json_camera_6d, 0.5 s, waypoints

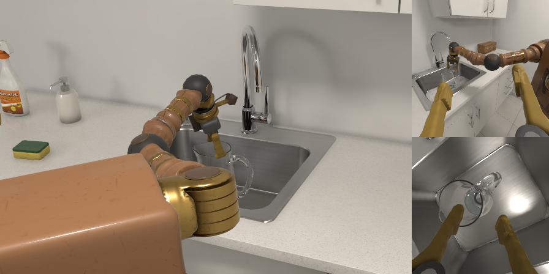R 28 20 1794, 23 68 70, 31 63 -71, 55. L -444 -31 1372, 97 -8 22, 23 16 -96, 100. Camera 1034, -8 -90 -43
{"right": {"position": [0.028, 0.020, 1.794], "rotation": [0.923, -0.380, 0.061, 0.306, 0.629, -0.715], "gripper": 0.055}, "left": {"position": [-0.444, -0.031, 1.372], "rotation": [-0.040, -0.984, -0.172, 0.234, 0.158, -0.959], "gripper": 0.100}}

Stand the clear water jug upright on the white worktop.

{"right": {"position": [0.030, 0.042, 1.809], "rotation": [0.923, -0.381, 0.062, 0.307, 0.629, -0.714], "gripper": 0.050}, "left": {"position": [-0.443, -0.030, 1.372], "rotation": [-0.039, -0.984, -0.173, 0.232, 0.159, -0.960], "gripper": 0.100}}
